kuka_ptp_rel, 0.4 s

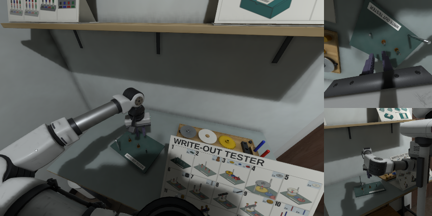R joints -91 101 82 123 77 90 127, 595 187 1012, 1 0 -100, -35 94 -1, 22. Torso joints 671. Base. Camera 254 15 1474, 77 14 -62, 17 -98 0

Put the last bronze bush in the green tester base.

PTP_REL {A1 13.46, A2 2.20, A3 0.39, A4 -4.58, A5 -1.79, A6 0.07, A7 -7.07}
GRIP(29.8)
